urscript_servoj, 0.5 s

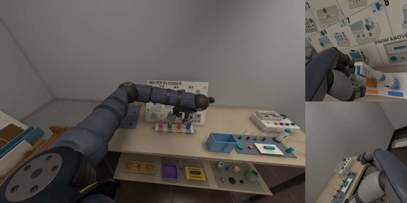R joints -36 32 77 129 99 -57 54, 339 -471 290, 71 67 -21, 69 -72 3, 96, tips 15 -12 123, 21 106 124, 4 106 125, -13 107 122, -28 104 102. L joints 90 28 -95 92 59 -104 121, 589 171 110, -1 -1 -100, -52 -86 1, 21, tips 15 -22 125, 15 -72 125, 6 -43 74, -10 -40 66, -21 -39 59. Torso joints 640. Base. Head 36 36. Camera 122 51 567, 66 47 -59, 58 -81 0
servoj([-0.6357, 0.5499, 1.3456, 2.2592, 1.7233, -0.9861, 0.9400]) # right
rq_move(0) # right
set_thumb([0.015, -0.012, 0.123]) # right
set_index([0.021, 0.106, 0.124]) # right
set_middle([0.004, 0.106, 0.125]) # right
set_ring([-0.013, 0.107, 0.122]) # right
set_little([-0.028, 0.104, 0.102]) # right
servoj([1.5646, 0.4829, -1.6621, 1.6006, 1.0289, -1.8208, 2.1033]) # left
rq_move(200) # left
set_thumb([0.015, -0.022, 0.125]) # left
set_index([0.015, -0.072, 0.125]) # left
set_middle([0.006, -0.043, 0.074]) # left
set_ring([-0.010, -0.040, 0.066]) # left
set_little([-0.021, -0.039, 0.059]) # left
set_torso([0.640])
set_base([0.000, 0.000, 0.0000])
set_head([0.6210, 0.6271])

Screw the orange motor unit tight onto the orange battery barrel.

servoj([-0.6356, 0.5519, 1.3473, 2.2581, 1.7251, -0.9871, 0.9410]) # right
servoj([1.5768, 0.4554, -1.6771, 1.5604, 1.0711, -1.8558, 2.1685]) # left
rq_move(201) # left
set_middle([0.006, -0.043, 0.075]) # left
set_torso([0.639])
set_base([0.000, 0.000, 0.0003])
set_head([0.6198, 0.6272])
